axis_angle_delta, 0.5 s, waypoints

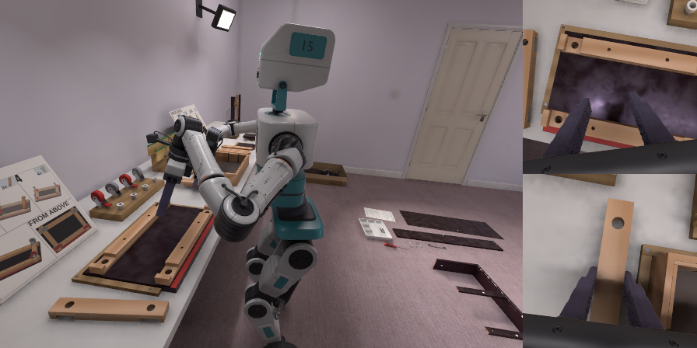R 418 -153 32, 33 -5 -94, -16 -99 0, 39. L 427 301 160, 34 5 -94, 16 -99 0, 60. Base. Camera 173 984 569, -5 -92 -39, -100 3 6

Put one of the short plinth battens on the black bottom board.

right position: 0.9 18.6 4.8; rotation: -0.42 0.12 -0.90 0.6; gripper: 0.0
left position: 0.0 0.0 0.0
base: 0.0 0.0 0.0
